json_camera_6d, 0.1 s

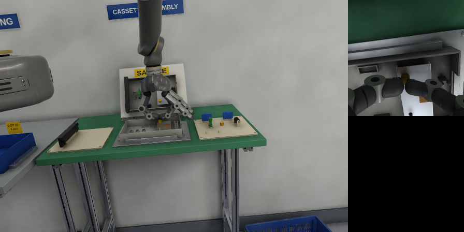R -55 11 964, 10 95 30, 98 -5 -17, 0, tips 0 -15 156, 30 122 159, 0 9 158, -30 123 158. Base. Camera 338, -8 -95 -31
{"arm": {"position": [-0.055, 0.011, 0.964], "rotation": [0.150, -0.315, 0.937, 0.983, -0.050, -0.174], "gripper": 0.000, "thumb": [0.000, -0.015, 0.156], "index": [0.030, 0.122, 0.159], "middle": [0.000, 0.009, 0.158], "ring": [-0.030, 0.123, 0.158]}, "base": [0.000, 0.000, 0.000]}

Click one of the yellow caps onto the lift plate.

{"arm": {"position": [-0.055, 0.012, 0.964], "rotation": [0.151, -0.316, 0.937, 0.983, -0.049, -0.175], "gripper": 0.000, "thumb": [0.000, -0.014, 0.156], "index": [0.030, 0.122, 0.159], "middle": [0.000, 0.008, 0.158], "ring": [-0.030, 0.122, 0.159]}, "base": [0.000, 0.000, 0.000]}
